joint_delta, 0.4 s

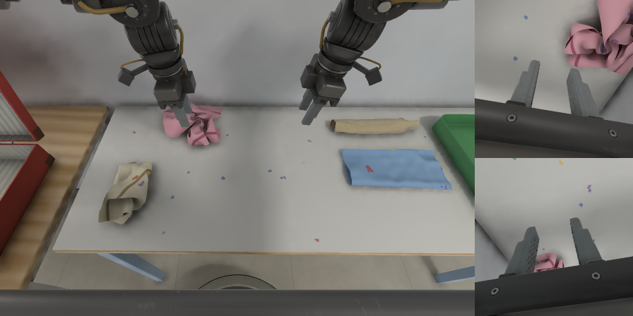R joints 115 27 -114 102 -63 22 78, 532 -166 174, 0 17 -99, -100 2 1, 40. L joints 112 20 -111 99 -68 20 79, 532 128 163, 0 -10 -99, 100 -2 0, 35. Torso joints 642. Base. Head 0 55. Camera 122 1 567, 57 0 -82, 0 -100 0

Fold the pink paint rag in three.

R435444510426541476488500 L440454469445507454487495 B500500500
